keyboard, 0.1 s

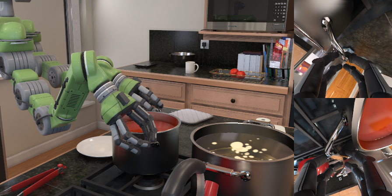R -4 317 776, 63 73 -28, 65 -28 71, 21, tips 19 -23 146, 18 14 147, -18 11 147, -18 -11 147. L 31 317 1085, 79 49 -38, 5 57 82, 5, tips 18 9 147, 18 -11 148, -18 -8 147, -18 8 147. Camera 484, 0 25 97, 100 0 0

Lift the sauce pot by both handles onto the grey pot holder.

R> x1 middle 0 -1 0 ring 0 1 0 L> x4 thumb 0 -2 0
